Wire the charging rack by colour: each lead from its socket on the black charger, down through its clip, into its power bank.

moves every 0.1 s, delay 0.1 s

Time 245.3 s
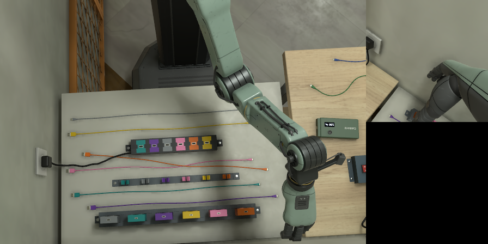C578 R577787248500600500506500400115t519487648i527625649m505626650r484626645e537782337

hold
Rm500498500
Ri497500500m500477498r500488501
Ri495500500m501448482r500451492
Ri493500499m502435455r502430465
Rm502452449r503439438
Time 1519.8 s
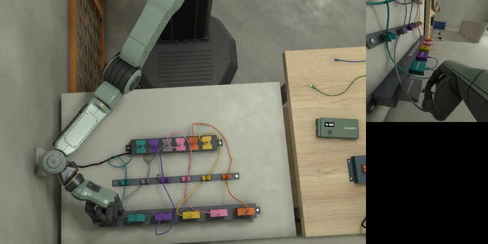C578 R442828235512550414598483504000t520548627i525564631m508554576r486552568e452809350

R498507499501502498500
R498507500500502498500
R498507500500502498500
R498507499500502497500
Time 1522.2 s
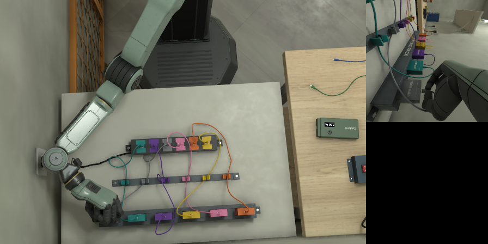C578 R441829235509554416596473493000t520548627i525564631m508554576r486552568e453813352

R499507499502501500500
R499507499502501500500
hold
hold
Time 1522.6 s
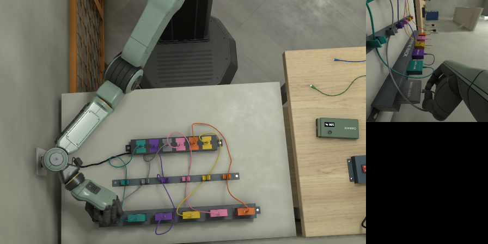C578 R441829235509556418596473491000t520548627i525564631m508554576r486552568e453812352

hold
R499507499502500500500
R499508500503499499500
hold
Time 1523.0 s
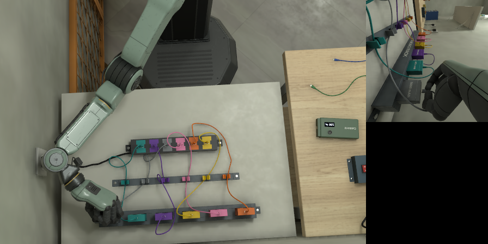C578 R441829235509558419596472491000t520548627i525564631m508554576r486552568e453811351

R498508500501499499500
R499508500501500500500
R500508500501502502500
R500508499500502503500
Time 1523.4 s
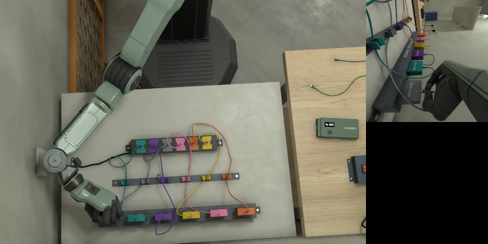C578 R441829235509559419596473490000t520548627i525564631m508554576r486552568e453811351

R500508499500501503500
R500508498500499502500
R499508498500497501500
R498508498501497499500
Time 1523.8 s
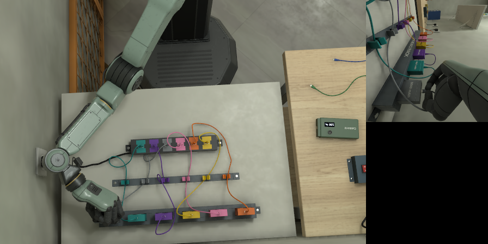C578 R441829235508558419597476492000t520548627i525564631m508554576r486552568e453811351

R498508499501499497500
R497508499500501496500
R497508500500503496500
R498508501501504497500
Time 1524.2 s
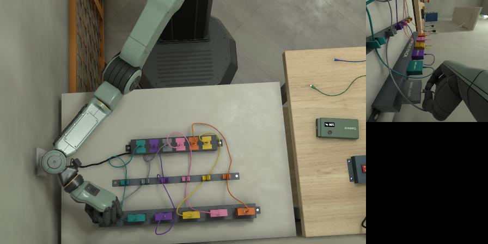C578 R441829235510558419595471491000t520548627i525564631m508554576r486552568e452810351

R499508501501503499500
R499508500500500501500
R499508500500498502500
R499508499500499502500
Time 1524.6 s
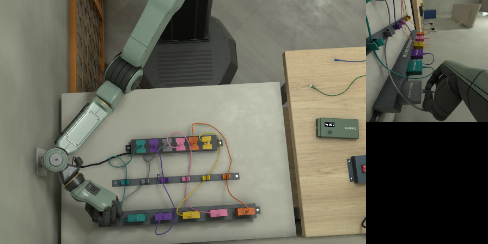C578 R441829235509559419595471490000t520548627i525564631m508554576r486552568e453811351

R499508499500500502500
hold
hold
R499508499
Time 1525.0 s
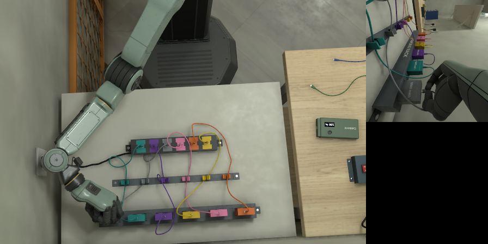C578 R441829235508558419596473490000t520548627i525564631m508554576r486552568e453812351

hold
hold
R499508500500499500500
R498508501500499499500
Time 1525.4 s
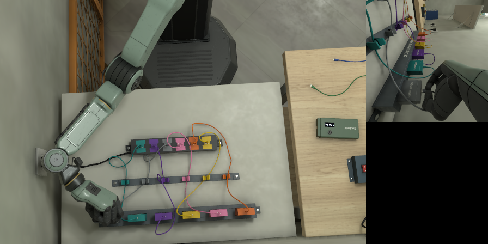C578 R441829235509558419596473491000t520548627i525564631m508554576r486552568e453811351

R498509501501499499500
R498509501501499499500
R499509501500500500500
R499509500500502502500
